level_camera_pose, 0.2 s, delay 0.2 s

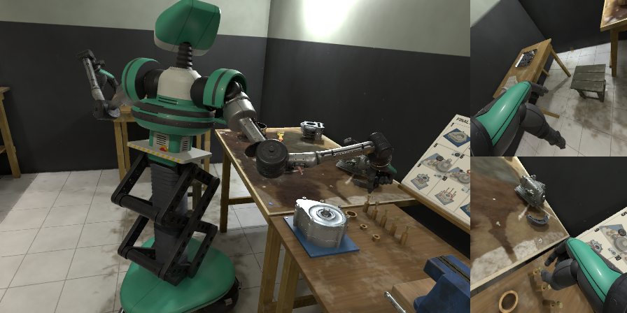R 515 484 911, -1 100 0, 69 0 72, 2, tips 15 34 123, 16 58 124, 6 44 73, -10 40 65, -21 39 58. L -685 355 1649, 0 100 0, -50 0 -86, 96, tips 15 12 123, 21 -106 124, 4 -106 125, -13 -107 122, -28 -104 102. Base. Camera 581, 2 39 92, 100 -6 0
R629621478499600500569500572002t500500500i500500500m500500500r500500500l500500500 L329589662500600500450500414096t500500500i500500500m500500500r500500500l500500500 B500500500

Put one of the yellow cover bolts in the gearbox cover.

R629622478500600500570500572009t500496501i499506501m500500502r500500501l500499501
